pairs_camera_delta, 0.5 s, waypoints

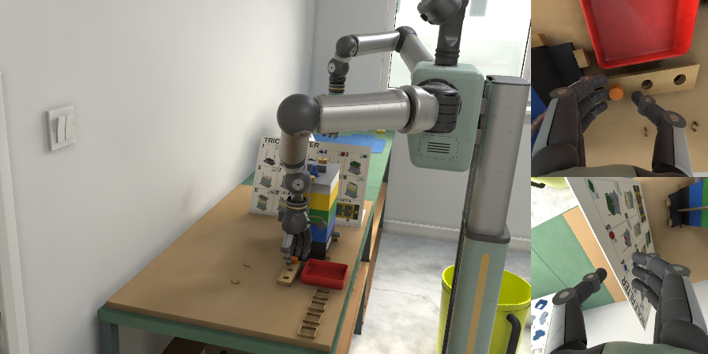R 249 -167 1982, -4 95 29, -54 23 -81, 37, tips 0 -28 145, 23 26 146, 0 26 146, -23 25 146. L 82 233 1588, -4 95 30, -51 24 -83, 34, tips 0 27 145, 23 -25 146, 0 -25 147, -23 -25 147. Base. Camera 739, 4 -96 -29

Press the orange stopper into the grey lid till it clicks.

R: position x=+0 y=+0 z=+0 grip=-1 thumb thumb_x=+0 thumb_y=+0 thumb_z=+0 index index_x=+0 index_y=+0 index_z=+0 middle middle_x=+0 middle_y=+1 middle_z=+0 ring ring_x=+0 ring_y=+0 ring_z=-1 | L: position x=+2 y=+5 z=+4 rotation rx=+0.1 ry=+0.0 rz=+0.1 grip=-5 thumb thumb_x=+0 thumb_y=-3 thumb_z=+0 index index_x=+0 index_y=+4 index_z=+0 middle middle_x=+0 middle_y=+5 middle_z=+0 ring ring_x=+0 ring_y=+5 ring_z=+0 | base forward=+0 left=+0 turn_left=+0.0
